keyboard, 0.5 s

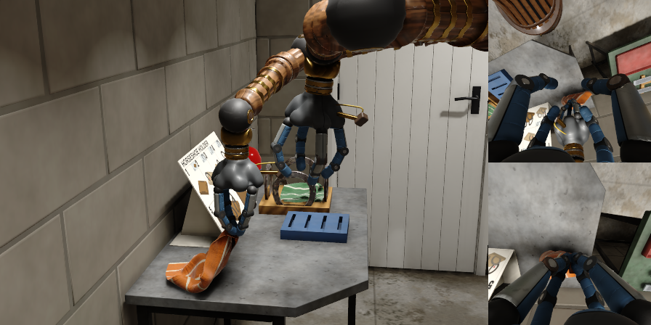R -29 524 1346, -1 100 0, -79 -1 -62, 2, tips 0 -6 181, 9 4 182, 2 15 178, -12 0 180. L 133 354 1250, -12 99 6, 17 8 -98, 69, tips 0 45 179, 45 0 179, 0 -44 179, -45 0 178. Base. Camera 682, -1 26 97, 100 3 0

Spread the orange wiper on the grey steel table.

R> d20 r58 w80 x2 middle 0 -1 -1 ring 1 0 -1
